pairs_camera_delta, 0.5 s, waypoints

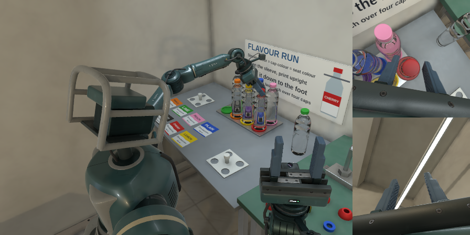R 201 46 416, -12 -85 -52, 97 0 -23, 50. L 396 -124 1169, 65 72 26, -29 55 -79, 46. Base. Camera 788, -13 -84 -53

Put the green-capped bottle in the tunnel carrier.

R: position x=+0 y=+0 z=+0 | L: position x=-3 y=-29 z=-48 rotation rx=-0.3 ry=-1.7 rz=-1.2 grip=+20 | base forward=+0 left=+0 turn_left=+0.0
